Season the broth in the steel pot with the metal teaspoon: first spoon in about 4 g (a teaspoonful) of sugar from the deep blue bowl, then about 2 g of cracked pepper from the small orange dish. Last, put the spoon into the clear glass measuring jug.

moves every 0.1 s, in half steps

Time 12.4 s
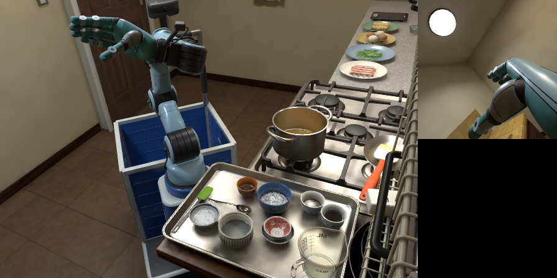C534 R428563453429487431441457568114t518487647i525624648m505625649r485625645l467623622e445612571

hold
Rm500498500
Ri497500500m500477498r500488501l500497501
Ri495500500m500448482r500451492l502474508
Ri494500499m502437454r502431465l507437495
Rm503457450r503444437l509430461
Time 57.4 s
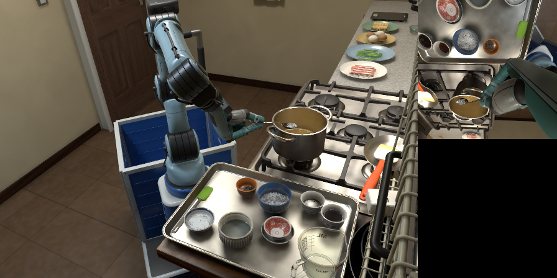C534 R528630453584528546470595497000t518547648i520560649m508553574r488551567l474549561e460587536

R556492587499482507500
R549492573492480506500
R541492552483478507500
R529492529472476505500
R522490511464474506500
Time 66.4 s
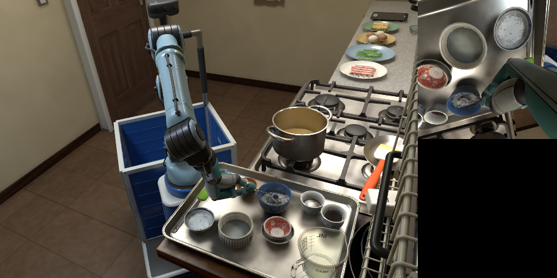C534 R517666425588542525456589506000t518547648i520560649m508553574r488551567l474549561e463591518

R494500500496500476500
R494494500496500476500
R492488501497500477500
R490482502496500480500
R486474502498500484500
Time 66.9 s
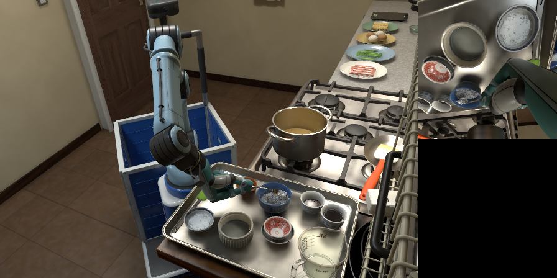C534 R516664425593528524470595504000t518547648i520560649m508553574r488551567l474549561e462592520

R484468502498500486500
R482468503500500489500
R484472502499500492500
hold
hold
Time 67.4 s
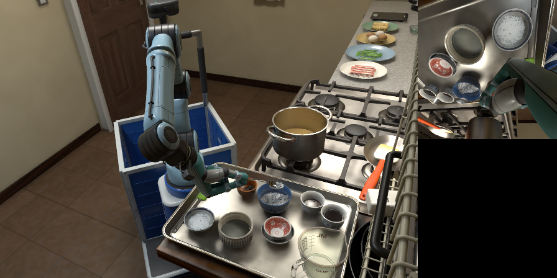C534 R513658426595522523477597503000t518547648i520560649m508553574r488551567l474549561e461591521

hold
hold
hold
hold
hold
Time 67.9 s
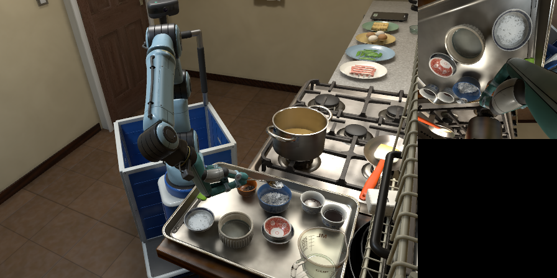C534 R513658426595522524477597503000t518547648i520560649m508553574r488551567l474549561e461591521

hold
hold
hold
hold
hold
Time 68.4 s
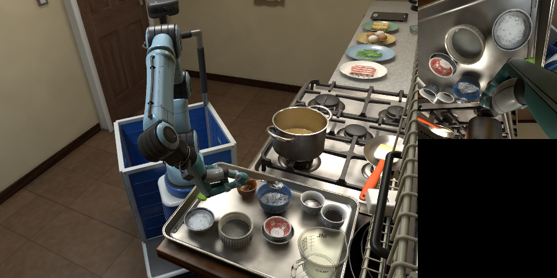C534 R513658426595522524477597503000t518547648i520560649m508553574r488551567l474549561e461591521

hold
hold
hold
hold
hold
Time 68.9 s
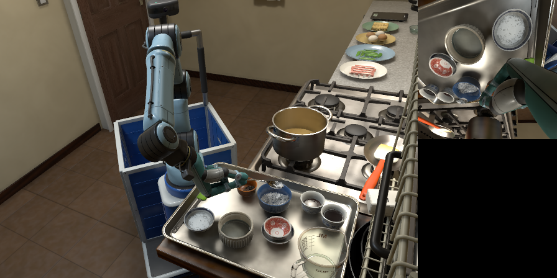C534 R513658426595522524477597503000t518547648i520560649m508553574r488551567l474549561e461591521

hold
hold
hold
hold
R498504501502500504500
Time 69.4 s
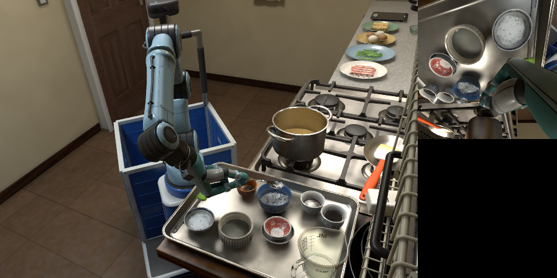C534 R513658426595522524477597503000t518547648i520560649m508553574r488551567l474549561e461591521

R494510502500500506500
R492514501503500512500
R492516501502500516500
R496510500503498523500
R500502500504500524500
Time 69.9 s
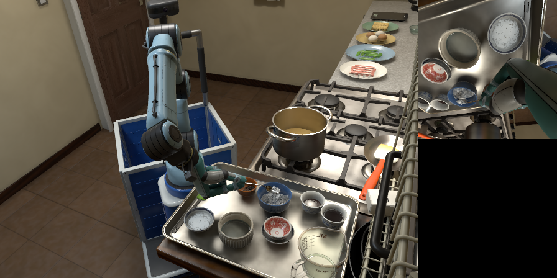C534 R511661426592531524467594505000t518547648i520560649m508553574r488551567l474549561e461591521

R504494498503500527500
R506490500503500527500
R508490499504500524500
R508490499502500521500
R506494500502500514500
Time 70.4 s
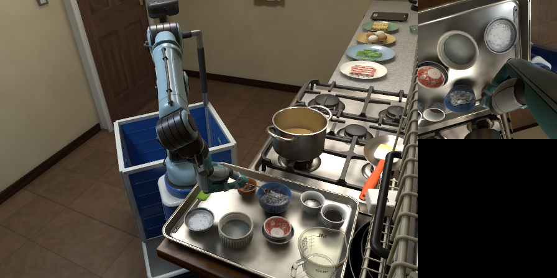C534 R512660426585546525451587507000t518547648i520560649m508553574r488551567l474549561e462590520

hold
hold
R500500500
hold
hold
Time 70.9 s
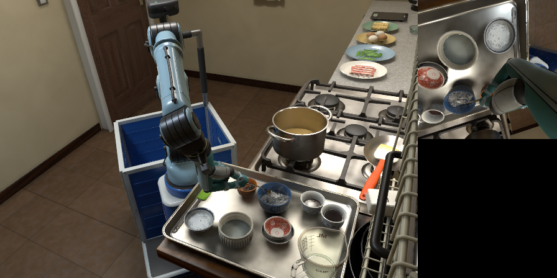C534 R513660426584548525449586507000t518547648i520560649m508553574r488551567l474549561e463590520

hold
hold
hold
hold
hold
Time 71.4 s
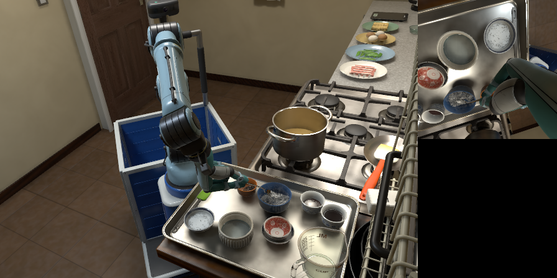C534 R513660426584548525449586507000t518547648i520560649m508553574r488551567l474549561e463590520

hold
hold
hold
hold
hold
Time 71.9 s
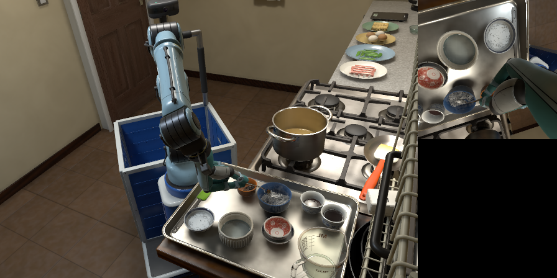C534 R513660426584548525449586507000t518547648i520560649m508553574r488551567l474549561e463590520

hold
hold
hold
hold
hold
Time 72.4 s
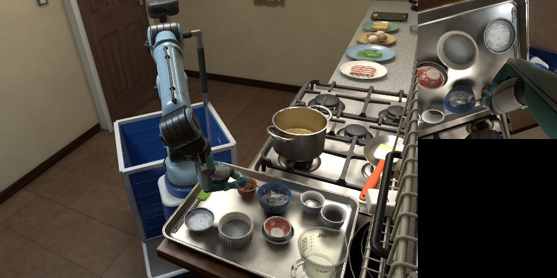C534 R513660426584548525449586507000t518547648i520560649m508553574r488551567l474549561e463590520

hold
R504494500500500506500
R508486499503500512500
R513480499504500520500
R512478497503500523500
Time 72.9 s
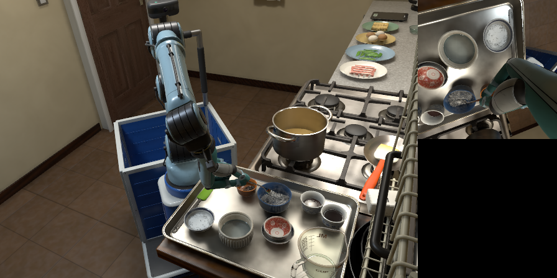C534 R514658426580554526443582508000t518547648i520560649m508553574r488551567l474549561e463589519

R514480498504500524500
R513480499502500521500
R510488498502500514500
hold
hold
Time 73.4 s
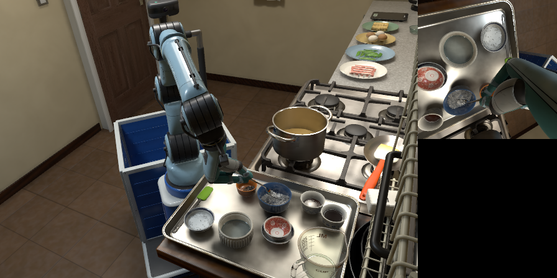C534 R515656425574562526434574509000t518547648i520560649m508553574r488551567l474549561e465589517

hold
hold
hold
hold
hold
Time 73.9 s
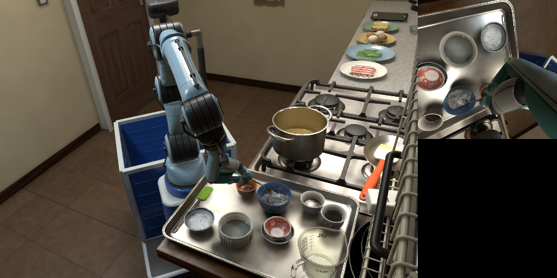C534 R515656425574562526434574509000t518547648i520560649m508553574r488551567l474549561e465589516

hold
hold
hold
hold
hold
